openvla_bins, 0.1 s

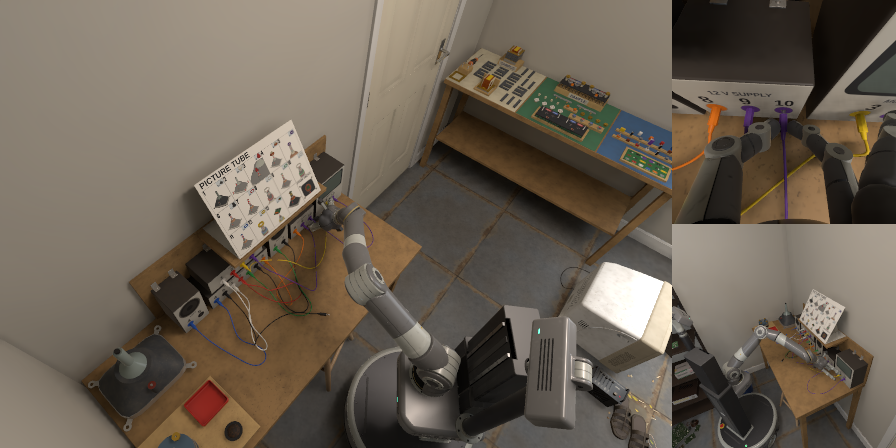R -92 -14 1751, -57 7 82, 64 -60 49, 8, tips 0 -17 176, 30 125 157, 0 14 179, -30 125 157. Camera 1460, 7 -59 -81

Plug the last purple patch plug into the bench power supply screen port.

128 128 128 128 128 128 0 128 139 123 128 126 130 128 112 119 128 124 132
